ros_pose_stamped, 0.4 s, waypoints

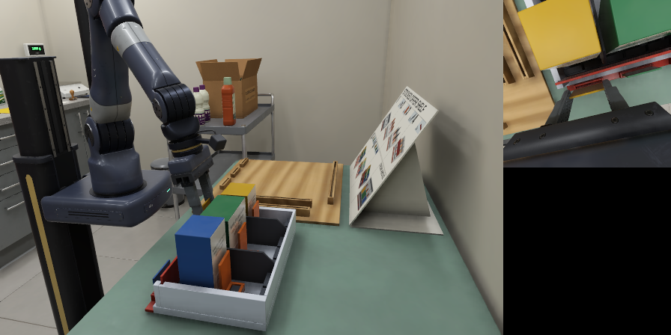R 415 -237 931, 21 -1 -98, -5 -100 0, 55. Base. Camera 667 -911 1254, -20 93 -32, 98 20 -3
pose: {position: {x: 0.4150, y: -0.2375, z: 0.9311}, orientation: {x: 0.994, y: -0.027, z: 0.104, w: 0.001}}
gripper: {position: 0.0550}
base: {forward: 0.0000, left: 0.0000, turn_left: 0.000}

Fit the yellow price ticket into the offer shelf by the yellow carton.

pose: {position: {x: 0.4150, y: -0.2389, z: 0.9222}, orientation: {x: 0.994, y: -0.027, z: 0.104, w: 0.004}}
gripper: {position: 0.0492}
